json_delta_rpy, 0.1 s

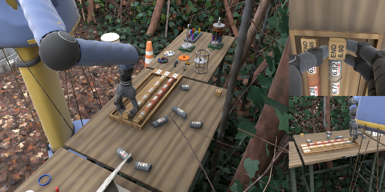R 473 -400 75, -4 -5 -100, -87 50 1, 26, tips 0 -24 175, 15 24 177, -15 24 177. Base. Camera 605 -1410 953, -3 79 -61, 100 1 -4

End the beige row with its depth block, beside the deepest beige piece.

{"arm": {"position": {"x": 0.3, "y": 0.2, "z": -1.9}, "rotation": {"roll": -0.1, "pitch": 0.1, "yaw": 0.1}, "grip": 0.07}}
